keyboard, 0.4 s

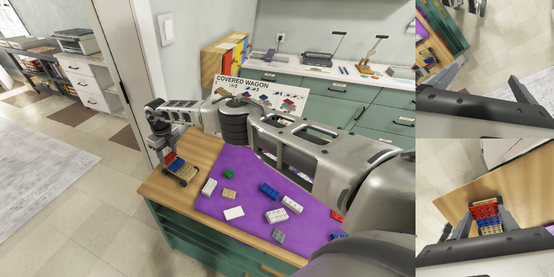R -157 482 435, 1 100 -1, 56 0 83, 56. L -395 139 90, 0 100 0, -91 0 -41, 110. Base. Head -24 42. Camera 561, 0 67 74, 100 0 0

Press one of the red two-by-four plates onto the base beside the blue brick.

R> f12 w1 x10
